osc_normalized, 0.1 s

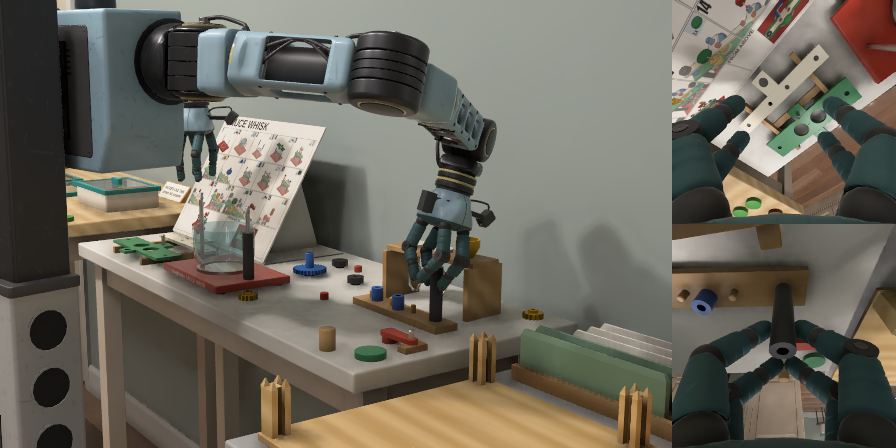R 362 -397 84, -33 7 -94, -21 -98 0, 15, tips 18 -16 130, 19 15 130, -19 8 128, -19 -8 128. L 459 305 170, 0 0 -100, -84 -54 0, 65, tips 18 41 131, 19 -41 131, -19 -41 131, -19 41 131. Base. Camera -755 -1329 430, 69 70 -18, 71 -70 0

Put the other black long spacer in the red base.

[-0.003, -0.005, 0.050, 0.000, 0.000, 0.000, 1.00, 0.000, 0.010, 0.000, 0.000, 0.000, 0.000, 0.000, 0.000, 0.000, 0.000, 0.000, 0.000, 0.000, 0.000, 0.000, 0.000, 0.000, 0.000, -0.18, 0.000, 0.000, 0.000, 0.000, 0.000, 0.000, 0.000, 0.000, 0.000, 0.000, 0.000, 0.000, 0.000, 0.000, 0.000]
